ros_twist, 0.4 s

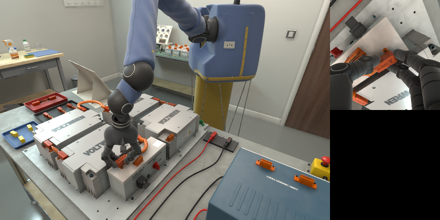R 801 -699 18, -12 -11 -99, 10 -99 10, 19, tips 0 -21 175, 15 26 178, -15 15 179. Base. Camera 1341 -594 538, -86 10 -50, 11 99 0

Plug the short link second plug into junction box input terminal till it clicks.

twist: {linear: {x: 0.001, y: 0.000, z: 0.003}, angular: {x: 0.00, y: 0.00, z: 0.00}}
gripper: {position: 0.031}
thumb: {thumb_x: 0.000, thumb_y: -0.031, thumb_z: 0.006}
index: {index_x: 0.000, index_y: 0.031, index_z: 0.002}
middle: {middle_x: 0.000, middle_y: 0.037, middle_z: 0.002}
cmd_vel: {linear: {x: 0.000, y: 0.000}, angular: {z: 0.002}}
